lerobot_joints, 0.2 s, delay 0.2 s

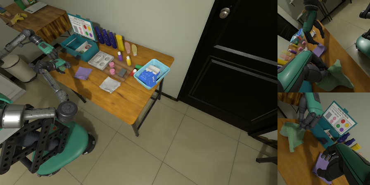R joints 56 38 -57 124 25 -77 49, 501 -34 824, 14 5 -99, 93 34 15, 34, tips 15 22 125, 21 71 125, 4 71 125, -13 71 122, -27 73 109. L joints 63 37 -41 87 88 -88 -57, 538 133 827, -1 1 -100, 5 100 1, 0, tips 15 -40 124, 23 -52 126, 5 -50 124, -12 -47 122, -28 -49 109. Torso joints 170. Base. Camera 230 -888 1528, 42 30 -86, 48 -87 -7
{"right_j1.pos": 55.7, "right_j2.pos": 38.4, "right_j3.pos": -57.3, "right_j4.pos": 124.4, "right_j5.pos": 25.1, "right_j6.pos": -77.4, "right_j7.pos": 48.6, "right_grip.pos": 35, "right_thumb_x.pos": 15.0, "right_thumb_y.pos": 22.3, "right_thumb_z.pos": 124.5, "right_index_x.pos": 20.9, "right_index_y.pos": 70.9, "right_index_z.pos": 125.4, "right_middle_x.pos": 4.0, "right_middle_y.pos": 71.1, "right_middle_z.pos": 125.0, "right_ring_x.pos": -13.0, "right_ring_y.pos": 71.5, "right_ring_z.pos": 122.1, "right_little_x.pos": -27.5, "right_little_y.pos": 73.3, "right_little_z.pos": 109.0, "left_j1.pos": 63.0, "left_j2.pos": 36.8, "left_j3.pos": -41.3, "left_j4.pos": 87.3, "left_j5.pos": 88.2, "left_j6.pos": -88.4, "left_j7.pos": -56.8, "left_grip.pos": 0, "left_thumb_x.pos": 15.2, "left_thumb_y.pos": -39.9, "left_thumb_z.pos": 124.4, "left_index_x.pos": 22.5, "left_index_y.pos": -51.6, "left_index_z.pos": 126.0, "left_middle_x.pos": 4.7, "left_middle_y.pos": -49.7, "left_middle_z.pos": 124.5, "left_ring_x.pos": -12.1, "left_ring_y.pos": -46.6, "left_ring_z.pos": 121.9, "left_little_x.pos": -28.0, "left_little_y.pos": -49.0, "left_little_z.pos": 109.1, "t1.pos": 170.3, "forward.pos": 0.0, "left.pos": 0.0, "turn_left.pos": 0.0}

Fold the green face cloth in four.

{"right_j1.pos": 55.7, "right_j2.pos": 38.4, "right_j3.pos": -57.3, "right_j4.pos": 124.4, "right_j5.pos": 25.1, "right_j6.pos": -77.4, "right_j7.pos": 48.6, "right_grip.pos": 35, "right_thumb_x.pos": 15.2, "right_thumb_y.pos": 22.3, "right_thumb_z.pos": 124.2, "right_index_x.pos": 20.9, "right_index_y.pos": 71.3, "right_index_z.pos": 125.0, "right_middle_x.pos": 4.1, "right_middle_y.pos": 71.7, "right_middle_z.pos": 124.9, "right_ring_x.pos": -13.0, "right_ring_y.pos": 71.5, "right_ring_z.pos": 122.0, "right_little_x.pos": -27.4, "right_little_y.pos": 73.3, "right_little_z.pos": 109.0, "left_j1.pos": 67.1, "left_j2.pos": 32.8, "left_j3.pos": -42.2, "left_j4.pos": 84.1, "left_j5.pos": 86.5, "left_j6.pos": -88.8, "left_j7.pos": -52.7, "left_grip.pos": 0, "left_thumb_x.pos": 19.6, "left_thumb_y.pos": -74.3, "left_thumb_z.pos": 106.2, "left_index_x.pos": 18.6, "left_index_y.pos": -30.9, "left_index_z.pos": 116.1, "left_middle_x.pos": 5.0, "left_middle_y.pos": -41.2, "left_middle_z.pos": 120.1, "left_ring_x.pos": -12.1, "left_ring_y.pos": -46.6, "left_ring_z.pos": 121.9, "left_little_x.pos": -27.9, "left_little_y.pos": -49.0, "left_little_z.pos": 109.1, "t1.pos": 170.2, "forward.pos": 0.0, "left.pos": 0.0, "turn_left.pos": 0.0}
